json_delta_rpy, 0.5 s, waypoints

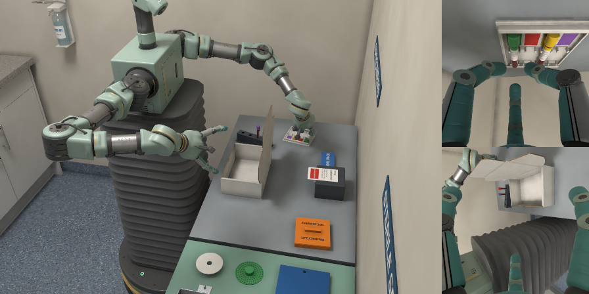R 338 -310 340, 35 74 -57, -54 -34 -77, 142, tips 0 -82 147, 71 41 147, -71 41 147. L 615 280 67, 12 56 -82, -93 -22 -29, 30, tips 0 23 147, 20 -11 147, -20 -12 146. Base. Camera 710 -1453 1191, -23 78 -58, 97 25 -4

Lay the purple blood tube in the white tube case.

{"right": {"position": {"x": 0.2, "y": -0.2, "z": -0.1}, "thumb": {"thumb_x": 0.0, "thumb_y": 0.1, "thumb_z": 0.0}, "index": {"index_x": -0.1, "index_y": 0.0, "index_z": 0.0}}, "left": {"position": {"x": -49.7, "y": 15.4, "z": 40.8}, "rotation": {"roll": -21.5, "pitch": -11.2, "yaw": 11.6}, "index": {"index_x": -0.1, "index_y": 0.2, "index_z": 0.0}, "middle": {"middle_x": 0.0, "middle_y": -0.2, "middle_z": 0.0}}, "base": {"forward": -0.1, "left": 0.2, "turn_left": 0.0}}
